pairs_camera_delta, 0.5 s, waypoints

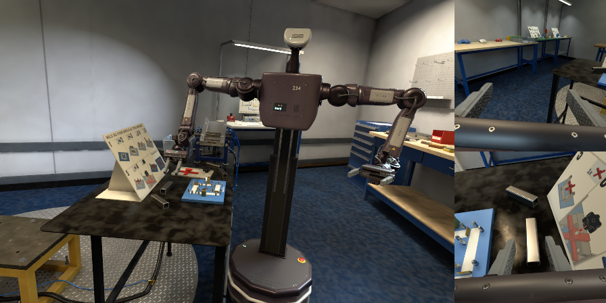R -266 95 1200, -13 73 -67, -99 -10 10, 44. L 533 103 973, -79 16 -59, -61 -18 77, 110. Base. Camera 462, 7 -97 -23

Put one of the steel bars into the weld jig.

R: position x=-10 y=+51 z=-40 rotation rx=+0.0 ry=-0.1 rz=+0.0 | L: position x=+0 y=+0 z=+0 rotation rx=-0.1 ry=+0.0 rz=+0.0 | base forward=+0 left=+0 turn_left=+0.0
